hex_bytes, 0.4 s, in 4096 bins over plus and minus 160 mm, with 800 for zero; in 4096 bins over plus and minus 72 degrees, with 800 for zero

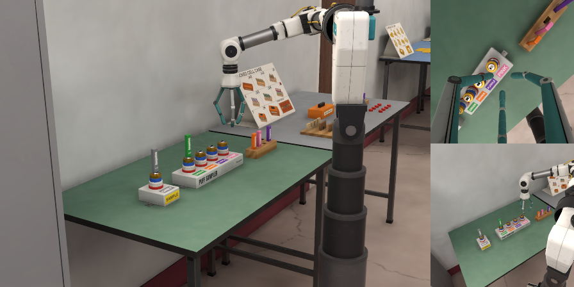R 55 611 2318, 1 100 -1, 91 -1 -42, 48, tips 0 -30 199, 26 15 200, -26 15 199. Base. Camera 795, 0 29 96, 100 2 0

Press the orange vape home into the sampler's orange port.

C5E94195B812805881BA5800800800800800800800800800800800800
